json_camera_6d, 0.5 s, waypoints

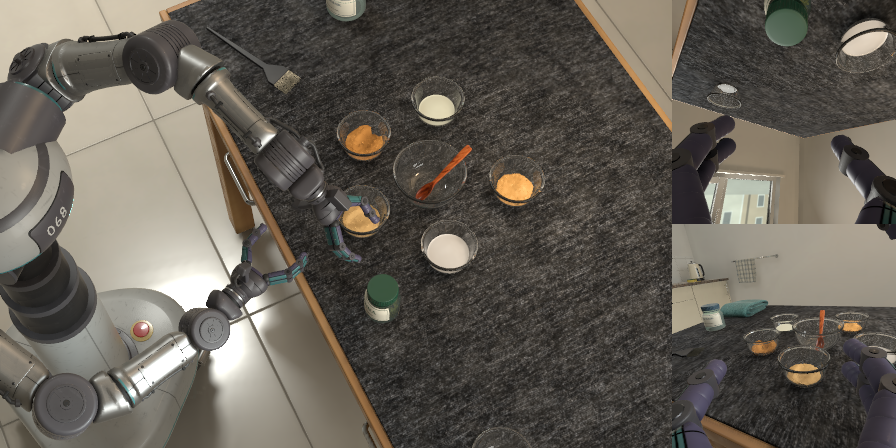R -81 31 1668, 63 -70 34, 77 55 -30, 69, tips 0 -41 96, 8 40 97, -8 40 97. L 38 19 1586, 62 61 49, 46 -80 40, 57, tips 0 34 96, 8 -34 97, -8 -34 97. Camera 1628, -3 -46 -89
{"right": {"position": [-0.081, 0.031, 1.668], "rotation": [-0.023, -0.457, -0.889, 0.775, 0.554, -0.304], "gripper": 0.069, "thumb": [0.000, -0.041, 0.096], "index": [0.008, 0.040, 0.097], "middle": [-0.008, 0.040, 0.097]}, "left": {"position": [0.038, 0.019, 1.586], "rotation": [-0.634, 0.024, 0.773, 0.456, -0.796, 0.399], "gripper": 0.057, "thumb": [0.000, 0.034, 0.096], "index": [0.008, -0.034, 0.097], "middle": [-0.008, -0.034, 0.097]}}

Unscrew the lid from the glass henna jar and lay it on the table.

{"right": {"position": [-0.078, 0.075, 1.752], "rotation": [-0.023, -0.457, -0.889, 0.775, 0.554, -0.305], "gripper": 0.069, "thumb": [0.000, -0.041, 0.096], "index": [0.008, 0.040, 0.096], "middle": [-0.008, 0.040, 0.096]}, "left": {"position": [0.047, 0.073, 1.680], "rotation": [-0.634, 0.024, 0.773, 0.456, -0.796, 0.398], "gripper": 0.057, "thumb": [0.000, 0.035, 0.096], "index": [0.008, -0.034, 0.096], "middle": [-0.008, -0.034, 0.096]}}
